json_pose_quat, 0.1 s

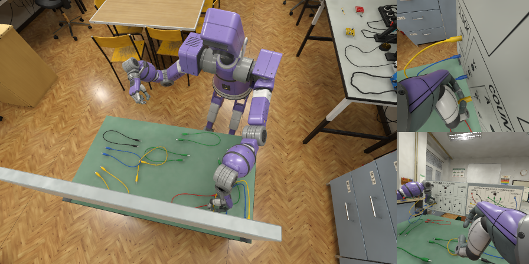R 374 -334 233, 22 62 -75, 89 20 42, 10, tips 18 29 106, 18 65 108, 6 43 74, -10 40 66. L 724 185 164, 54 -47 -70, 18 -75 64, 1, tips 18 -34 106, 18 -55 109, 6 -46 62, -10 -44 55. Base. Camera 825 204 1018, -43 -23 -87, -41 91 -4
{"right": {"position": [0.374, -0.334, 0.233], "rotation": [0.095, -0.536, -0.767, -0.339], "gripper": 0.010, "thumb": [0.018, 0.029, 0.106], "index": [0.018, 0.065, 0.108], "middle": [0.006, 0.043, 0.074], "ring": [-0.010, 0.040, 0.066]}, "left": {"position": [0.724, 0.185, 0.164], "rotation": [0.306, 0.905, 0.180, 0.236], "gripper": 0.001, "thumb": [0.018, -0.034, 0.106], "index": [0.018, -0.055, 0.109], "middle": [0.006, -0.046, 0.062], "ring": [-0.010, -0.044, 0.055]}, "base": [0.000, 0.000, 0.000]}

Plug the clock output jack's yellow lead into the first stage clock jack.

{"right": {"thumb": [0.017, 0.029, 0.107]}, "left": {"position": [0.726, 0.186, 0.164], "rotation": [0.305, 0.904, 0.184, 0.237], "gripper": 0.000, "thumb": [0.019, -0.046, 0.100], "index": [0.022, -0.043, 0.101], "ring": [-0.010, -0.044, 0.056]}}
